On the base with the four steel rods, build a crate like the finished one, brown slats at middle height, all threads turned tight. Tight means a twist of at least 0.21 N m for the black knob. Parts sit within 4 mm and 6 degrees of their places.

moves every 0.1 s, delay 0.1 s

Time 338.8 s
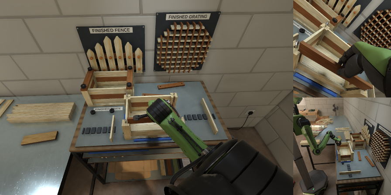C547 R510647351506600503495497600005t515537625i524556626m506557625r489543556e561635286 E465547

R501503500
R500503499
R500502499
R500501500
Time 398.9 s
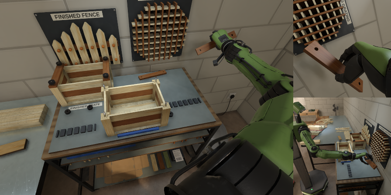C547 R594592439528556578452438562033t516521624i524570626m506570626r490543555e597574314 E465547

R468479495500483494500
R466483493498483495500
R465486491497483495500
R464489490496483495500
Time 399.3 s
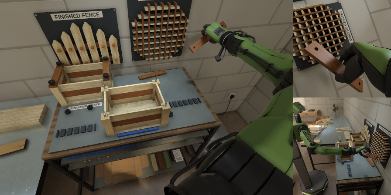C547 R579585437512556582433444548033t516521624i524570626m506570626r490543555e599563314 E465547

R464492488495483495500
R464496486494483495500
R463499484494483495500
R464501483493484495500
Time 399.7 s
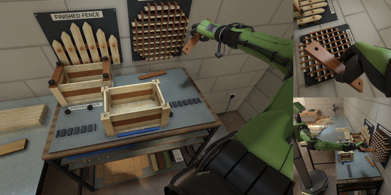C547 R563583431497562579419452534033t516521624i524570626m506570626r490543555e598552316 E465547

R465503482492484495500
R466506480491485495500
R467508478491485495500
R468509477490485495500
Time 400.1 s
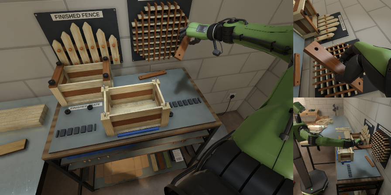C547 R548586422485572568409463520033t516521624i524570626m506570626r490543555e594544318 E465547

R470510476489486495500
R471511474489486495500
R473512473489487494500
R475513472488487494500
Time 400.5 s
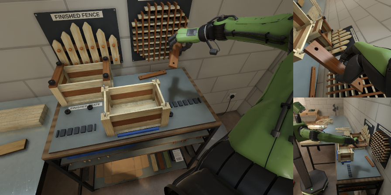C547 R536592411479583552404472506033t516521624i524570626m506570626r490543555e589537321 E465547

R477514471488487494500
R478515471487488494500
R480515471487488494500
R482516469487488494500
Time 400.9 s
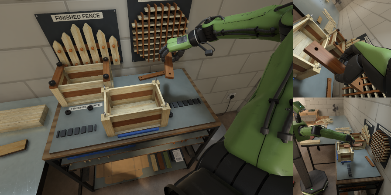C547 R526599398480593532402481492033t516521624i524570626m506570626r490543555e582531324 E465547

R484517468487489494500t500513498
R486519468487491493500
R488523469488492492500
R491525476493494493500
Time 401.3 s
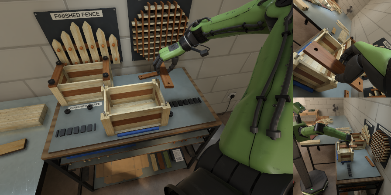C547 R521605385485598513402488482033t515521624i524570626m506570626r490543555e576528327 E465547

R495525484497497495500
R498519492
R500514497501501499500
R500509499
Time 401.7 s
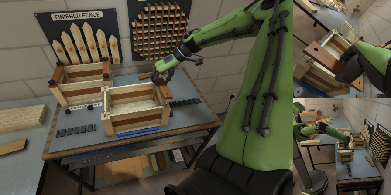C547 R519616379491599509402493479033t515521625i524569626m506570626r490543555e572529330 E465547

R500506499501500499500
R499504500501500499500
hold
R500500500
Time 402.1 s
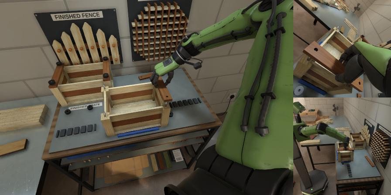C547 R519618379492599510402495479033t515521625i524569626m506570626r490543555e572530330 E465547

hold
hold
hold
R500503500501500500500
R500506500502500500500
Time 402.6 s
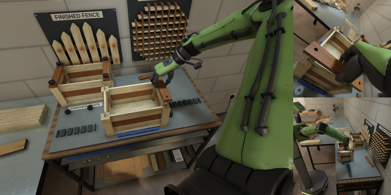C547 R519618379492599510402494479033t515521625i524569626m506570626r490543555e572530330 E465547

R500507500502500499500
R499508500502500499500
R499507499502500499500
R499507499502500499500
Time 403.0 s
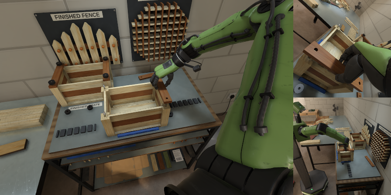C547 R519622379493599513402496479033t515521625i524569626m506570626r490543555e572531330 E465547

R499507500502500499500
R499507500502500499500
R499506499502500499500
R499505499
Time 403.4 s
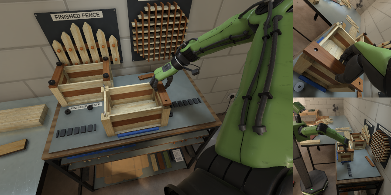C547 R519625379495599516402498479033t515521625i524569626m506570626r490543555e572531331 E465547

R499503499501500499500
R499502500
R500502500
hold
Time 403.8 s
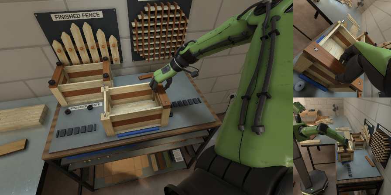C547 R519626379496598518402500479033t515521625i524569626m506570626r490543555e571531331 E465547

R501502500
hold
R499501501501500499500t502514497
R498501501502500499500
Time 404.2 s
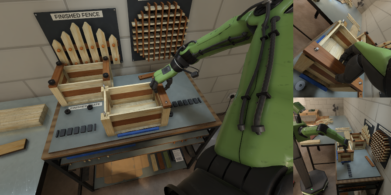C547 R519626379496598518402500479033t515521625i524569626m506570626r490543555e571532331 E465547

R498502499
hold
R500501499
R500501499
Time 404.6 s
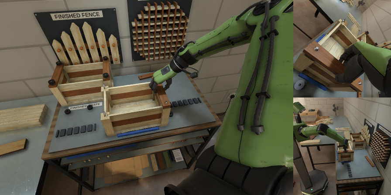C547 R519627379497598519402501479033t515521624i524569626m506570626r490543555e571532331 E465547

hold
hold
R500503500501500499500
R500505500502500498500
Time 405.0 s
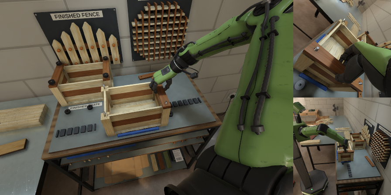C547 R519628379497598520402501479033t515521624i524570626m506570626r490543555e571532331 E465547

R500504499
Rt501510498i499495499m500495498
Rt500504500i500498500m500498500
R500501500t500499500i500501500m500501500
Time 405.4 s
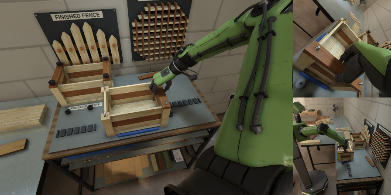C547 R519629379498598521402503479034t515521625i524570626m506570626r490543555e571532332 E465547

Rt500498500i500502500m500502500
Rt500497500i500504500m500504500
Rt500496500i500504500m500505500
Rt500494500i500508500m500508500r500498504
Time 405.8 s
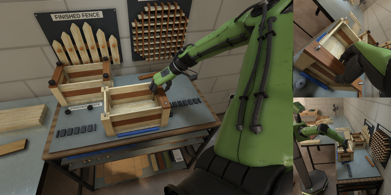C547 R519629379498598521402503479041t515517625i524574626m506574626r490543555e571532332 E465547

Rt500497500r500497506
Rr500497507
Rr500499506
Rr500500504
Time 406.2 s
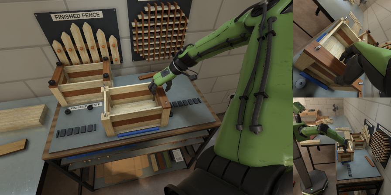C547 R519629379499598521402503479051t515514625i524580626m506580626r490540562e571532332 E465547

R499497500i499500500r500500503
R499494501499499501500
R500492501498499502500
R500492500498499502500t500498500i500501500m500501500
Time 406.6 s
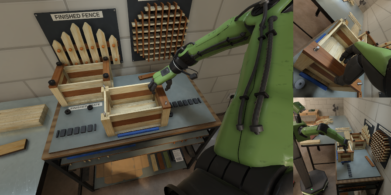C547 R519627379497598520402501478051t515514625i523580626m506580626r490540566e571532331 E465547

R500489500497499502500
R501485502496499502500
R503481507495502502500
R506480511494507502500
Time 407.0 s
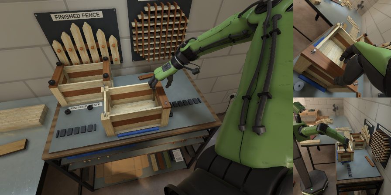C547 R520621380494599514402497479053t515513625i523581626m506581626r490540566e572530331 E465547

R509486515494512500500
R511495518495515499500
R512501519496517498500
R511503519497517498500
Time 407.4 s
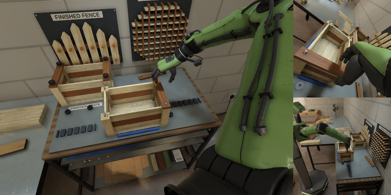C547 R524618386497600508400497496053t515512625i523581626m506581626r490540566e572530331 E465547

R510503519498517498500
R510502519498518498500
R510502519498518499500
R510502518498517499500
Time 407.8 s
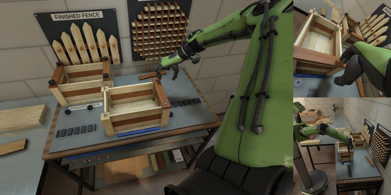C547 R529619395501600504403500526053t515512625i523581626m506581626r490540566e571532332 E465547

R510502518498517499500
R510502518498518500500
R510502518499518500500
R510502517499517501500
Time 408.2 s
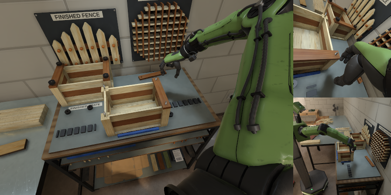C547 R534620402502600501413502550053t515512625i523581626m506581626r490540566e570533333 E465547

R510502516499517501500
R509502515498517502500
R508502513498516502500
R506501511499513502500
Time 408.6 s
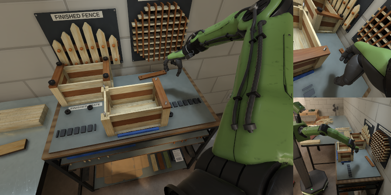C547 R538621408500600497428502570053t515512625i523581626m506581626r490540566e568534334 E465547

R504501508499510502500
R503501505499507501500
hold
hold
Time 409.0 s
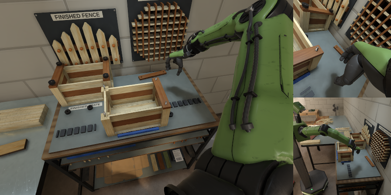C547 R539621411498600496437501577053t515512625i523581626m506581626r490540566e568535334 E465547

hold
B504500503
B516500511
B531501523
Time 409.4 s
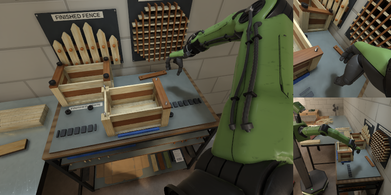C547 R539621411497600497436501577053t515512625i523581626m506581626r490540566e567535336 E465547

R495502504 B545501534
B552502539
B554502539
B549502535
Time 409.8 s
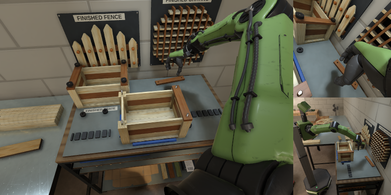C547 R539621410498600496436501577053t515512625i523581626m506581626r490540566e572535330 E465547

B539501527
B524500517
R503499497
hold
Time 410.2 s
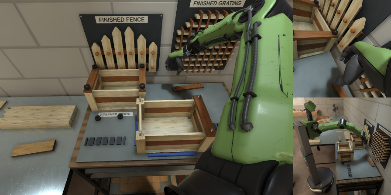C547 R539622410498600496436502577053t515512625i523581626m506581626r490540566e569535333 E465547

hold
hold
hold
hold
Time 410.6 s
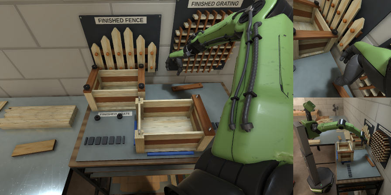C547 R539621411498600497436501577053t515512625i523581626m506581626r490540566e568535334 E465547

R500502500
R501507498e500508500
R500514499e500516500
R500521501e500521500
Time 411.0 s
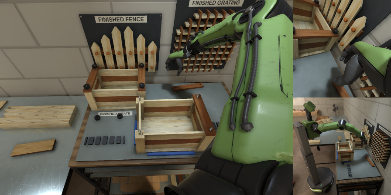C547 R539621410498600497436501577053t515512625i523581626m506581626r490540566e568535335 E465547

R499525502e499522501
R500529501e499524501
R500526500e499523501
R500524500e500523500
